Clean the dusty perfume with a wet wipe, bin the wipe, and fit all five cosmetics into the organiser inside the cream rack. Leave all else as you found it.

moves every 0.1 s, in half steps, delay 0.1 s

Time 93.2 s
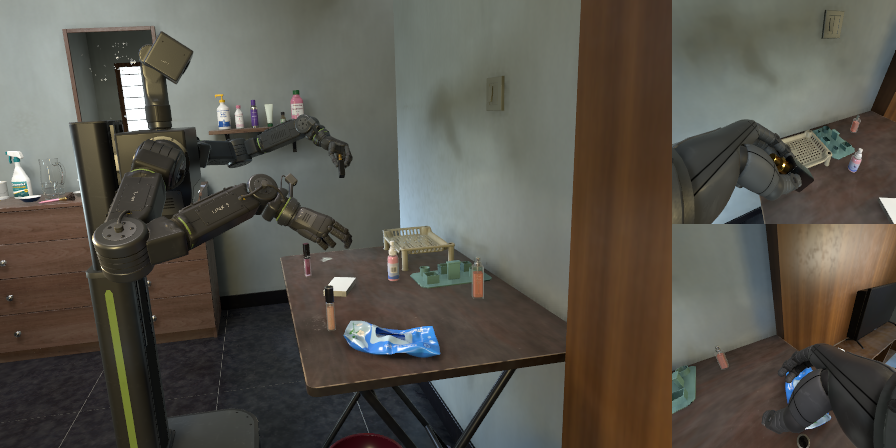C512 R499572523549572549571500430045t513511604i520568605m505568605r492534555l482533550e403558471 L504546672507579439401500489014t514476605i520449606m505450606r491464547l482465543e408535716

Lt501480493i497513495
hold
hold
hold
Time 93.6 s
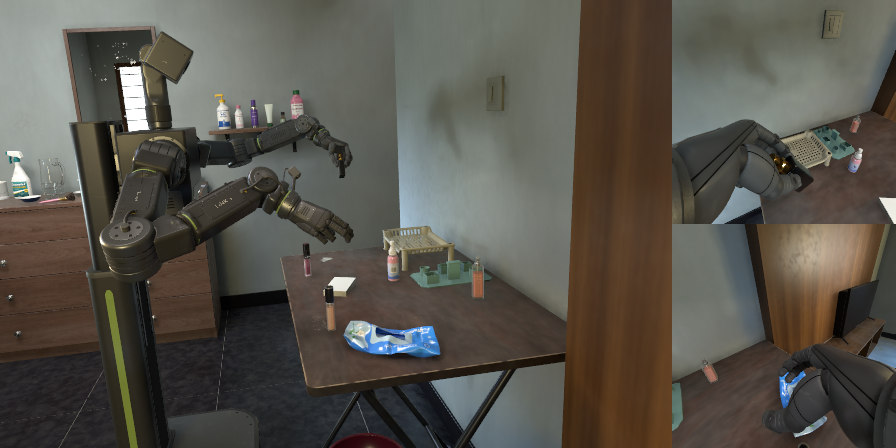C512 R500569521554571545564500423045t513511604i520568605m505568605r492534555l482533550e405558472 L504546672507579439401500489014t514476605i519449606m505450606r491464547l482465543e408535716

B500501503
B501503512
B502506525
R498498504500502500500 B502509538
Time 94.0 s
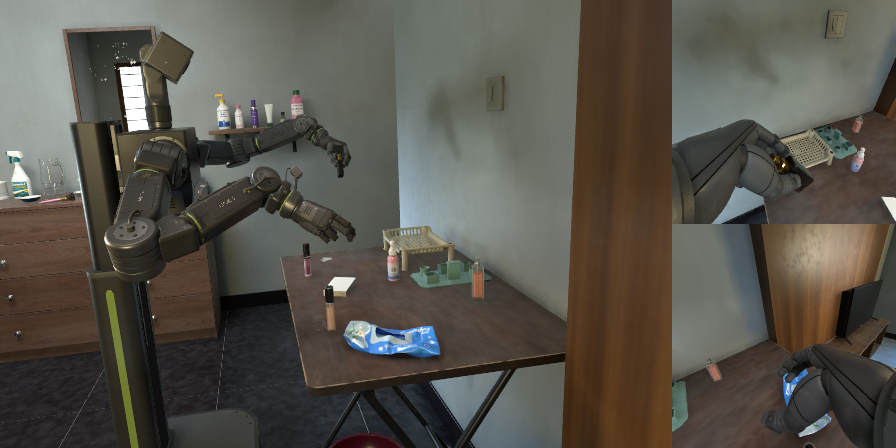C512 R502569525553571547566500425045t513511604i520568605m505568605r492534555l482533550e407558473 L502546675508579439401500486014t514476605i519449606m505450606r491464547l482465543e406535717

B503512549
B503514559
B504516566
B504517572
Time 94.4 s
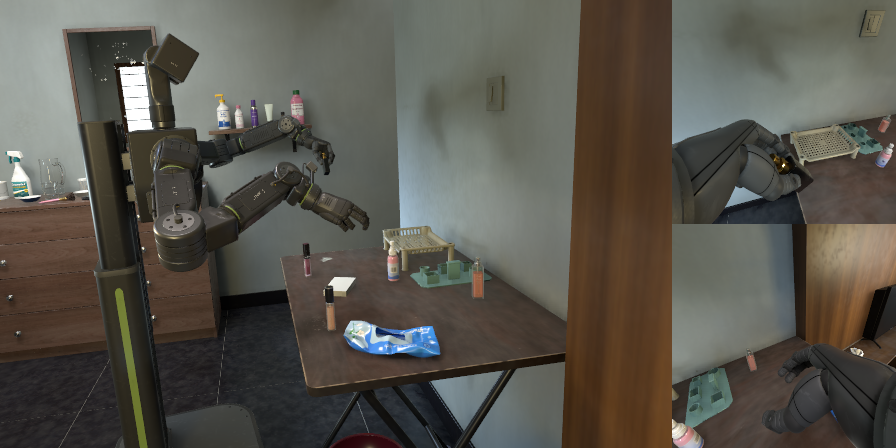C512 R511569552545571554576500435045t513511604i520568605m505568605r492534555l482533550e424558484 L487546701518579441404500471014t514476605i519449606m505450606r491464547l482465543e388535726

B504518575
B504518576
B504517574
B503516569
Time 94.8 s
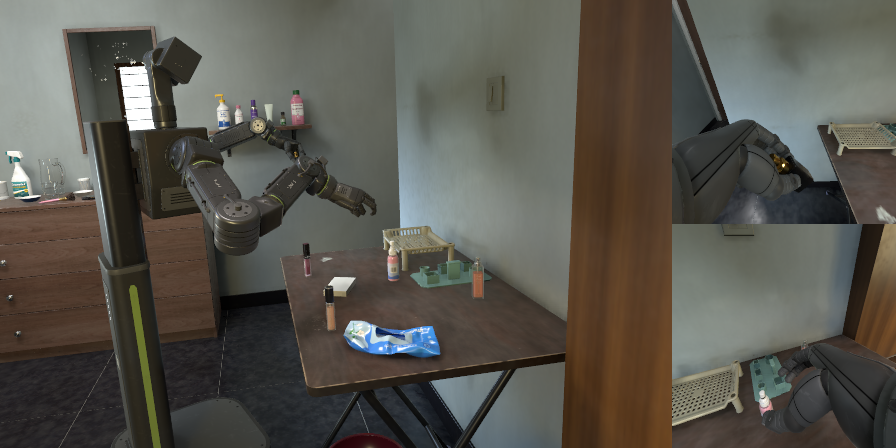C512 R516569592532571563589500454045t513511604i520568605m505568605r492534555l482533550e446558506 L459546732531579447413500450014t514476605i519449606m505450606r491464547l482465543e358535734

B503515562
B503513553
B503510543
B502507531
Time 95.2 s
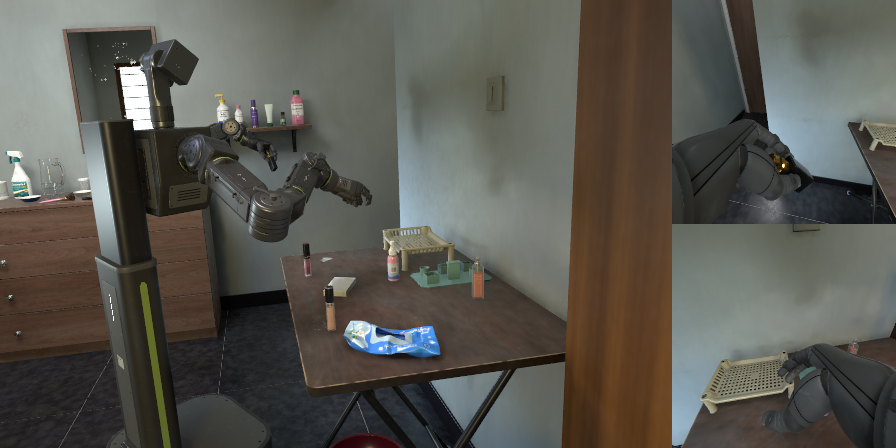C512 R513569624521571567596500471045t513511604i520568605m505568605r492534555l482533550e461558528 L433546752540579453424500436014t514476605i519449606m505450606r491464547l482465543e331535736

B501504518
hold
hold
hold
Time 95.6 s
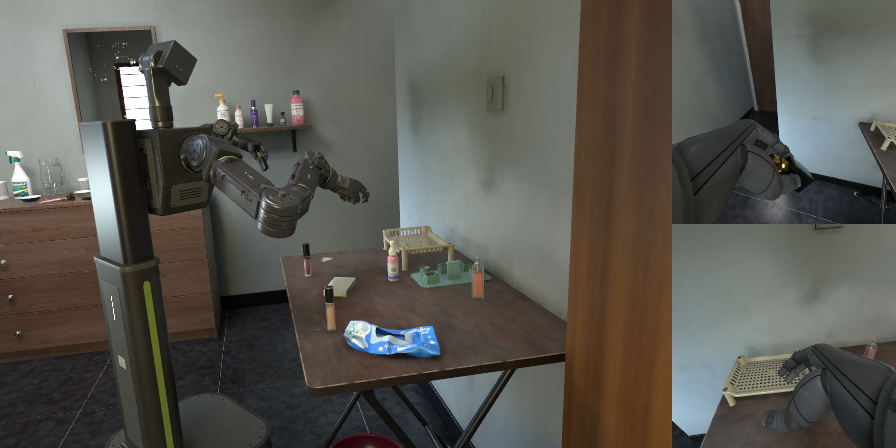C512 R512569632517571568597500475045t513511604i520568605m505568605r492534555l482533550e465558536 L425546756542579455427500432014t514476605i519449606m505450606r491464547l482465543e322535735

hold
hold
hold
hold
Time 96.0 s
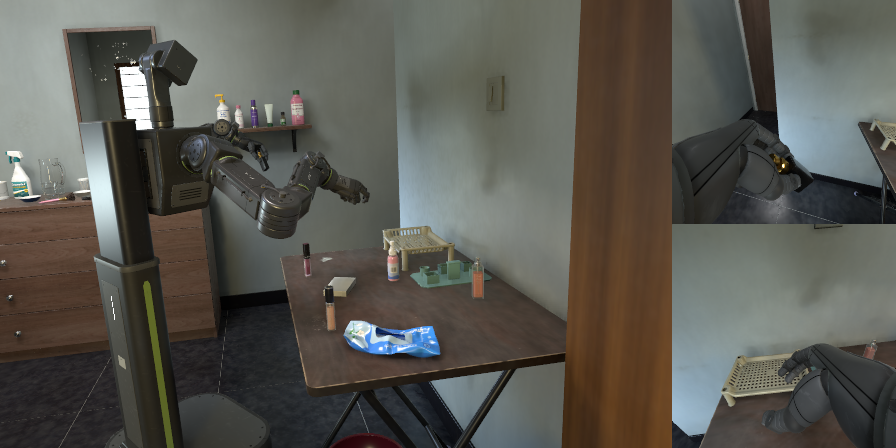C512 R512569632517571568597500475045t513511604i520568605m505568605r492534555l482533550e465558536 L426546756542579455427500432014t514476605i519449606m505450606r491464547l482465543e322535735

R522502484502506496500
R549506471504514493500
R578512454506524489500e485518499
R594512445505528487500e488518501
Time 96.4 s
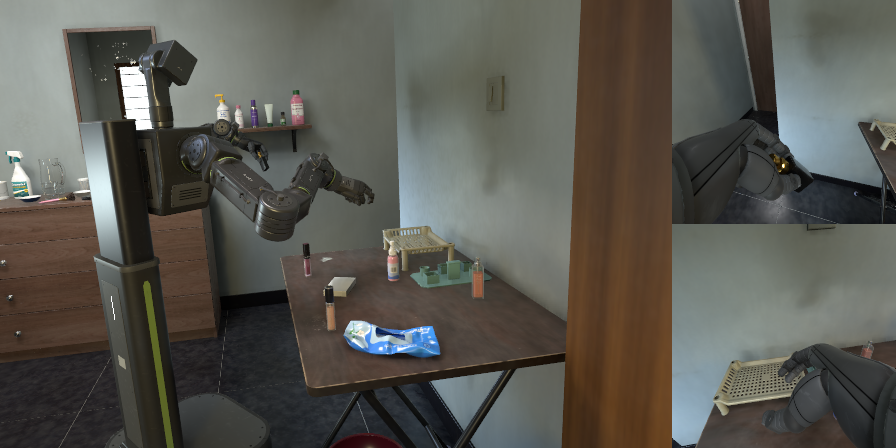C512 R517570629522569568595498470045t513511604i520568605m505568605r492534555l482533550e464560536 L426546755542579455426500432014t514476605i519449606m505450606r491464547l482465543e322535735

R603514440505532487500e493518505
R606516438506532485500e496520512
R608516439506534485500e502520517
R606516438506534485500e507522522
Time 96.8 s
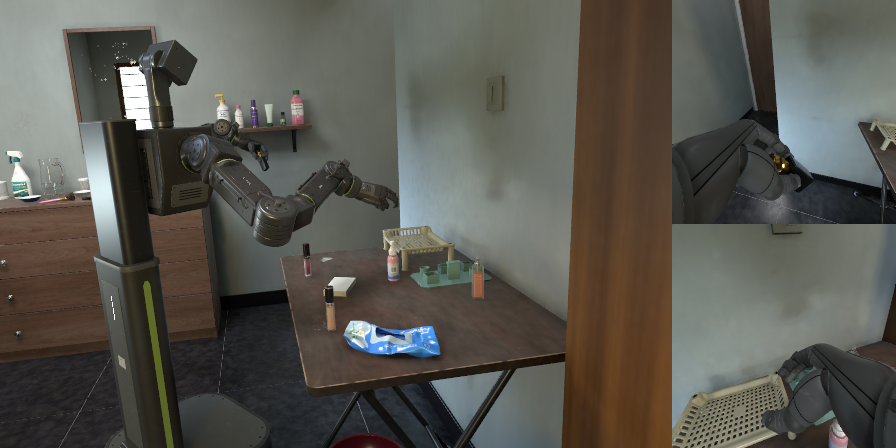C512 R536572619540565565588493453045t513511604i520568605m505568605r492534555l482533550e462563536 L426546755542579455427500432014t514476605i519449606m505450606r491464547l482465543e322535735

R606516438506536485500e512524529 Lt500480494
R600518437506536488500e516524535
R583524439505540491500e516526540
R562530442503542499500 Lt502480493i499512495
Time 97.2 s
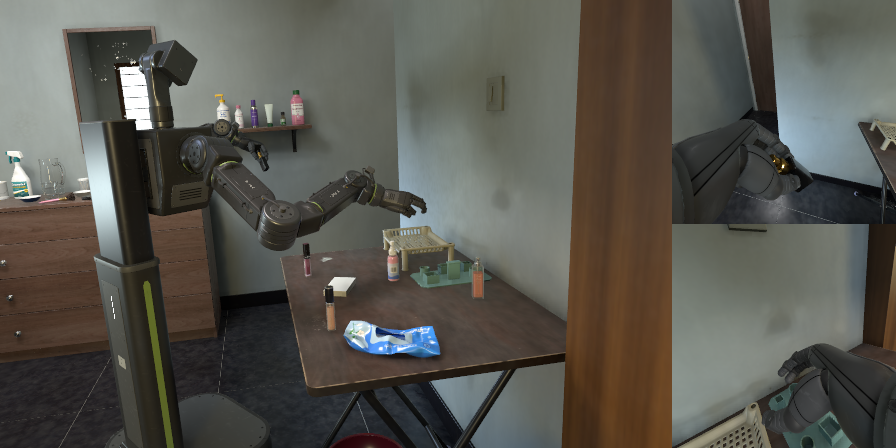C512 R556576608558559557576488436045t513511604i520568605m505568605r492534555l482533550e464566541 L426546755542579455427500432014t512476605i519450606m505449606r491464547l482465543e322536735

R538536448502544505500
R520540452501544512500
R507540456502544514500
R498540461501542516500
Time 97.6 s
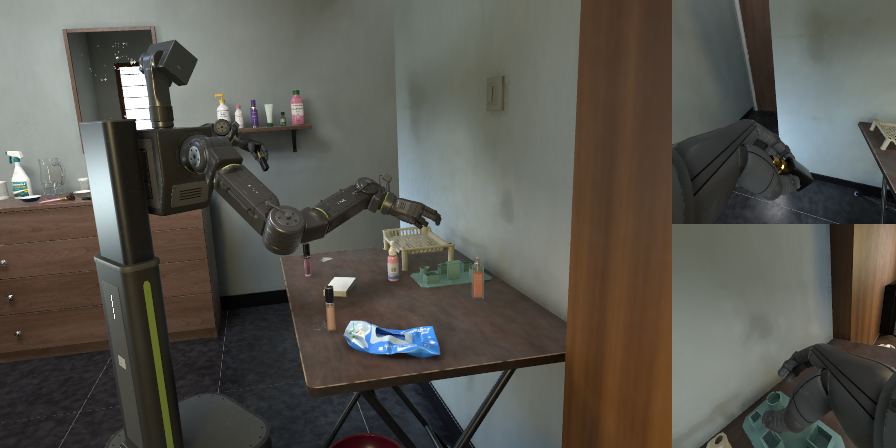C512 R563583598568561541557492418045t513511604i520568605m505568605r492534555l482533550e466571547 L426546755542579455427500432014t512476605i520450605m505449606r491464547l482465543e322535735

R494534468501536516500e510512528
R495520479501526512500e502526539
R503504486503520504500e472586611
R498524479500524509500e444622687 Lt504480493i498511496
